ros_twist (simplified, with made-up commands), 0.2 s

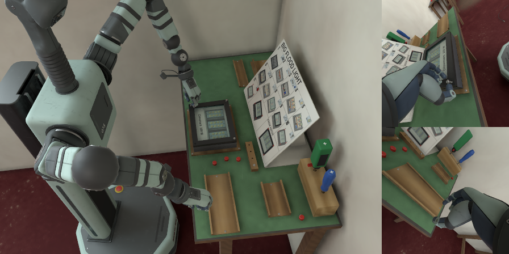R 445 -200 891, 0 1 -100, 99 12 0, 23, tips 12 14 104, 13 64 105, 5 37 62, -9 34 55. L 364 290 843, -7 0 -100, -63 77 5, 8, tips 14 -24 91, 14 -55 92, 5 -36 61, -8 -34 55. Base. Camera 536 -674 1869, -12 63 -77, 99 9 -8

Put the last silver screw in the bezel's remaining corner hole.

right_twist: {linear: {x: 0.000, y: 0.000, z: 0.000}, angular: {x: 0.00, y: 0.00, z: 0.00}}
right_gripper: {position: 0.024}
right_thumb: {thumb_x: 0.000, thumb_y: 0.000, thumb_z: 0.000}
right_index: {index_x: 0.000, index_y: 0.000, index_z: 0.000}
right_middle: {middle_x: 0.000, middle_y: 0.000, middle_z: 0.000}
right_ring: {ring_x: 0.000, ring_y: 0.000, ring_z: 0.000}
left_twist: {linear: {x: -0.002, y: 0.001, z: 0.006}, angular: {x: 0.00, y: 0.00, z: 0.00}}
left_gripper: {position: 0.009}
left_thumb: {thumb_x: 0.000, thumb_y: 0.000, thumb_z: 0.000}
left_index: {index_x: 0.000, index_y: 0.000, index_z: 0.000}
left_middle: {middle_x: 0.000, middle_y: 0.000, middle_z: 0.000}
left_ring: {ring_x: 0.000, ring_y: 0.000, ring_z: 0.000}
cmd_vel: {linear: {x: 0.000, y: 0.000}, angular: {z: 0.00}}
